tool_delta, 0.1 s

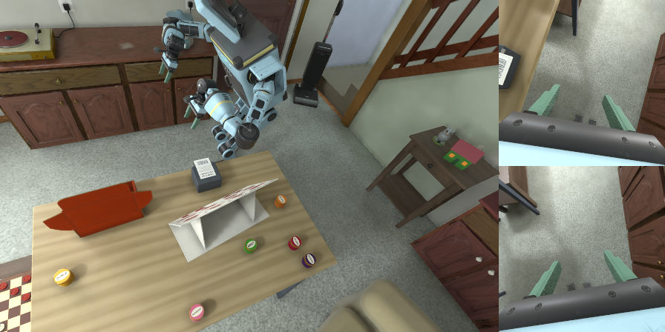R -350 917 1330, -35 91 -20, -50 0 87, 80. L -151 918 982, -35 91 -21, -50 1 87, 80. Base. Camera 1075, 13 78 62, 99 -17 0

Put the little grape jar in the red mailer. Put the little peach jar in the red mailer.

R500500500 L500500500 B457533500
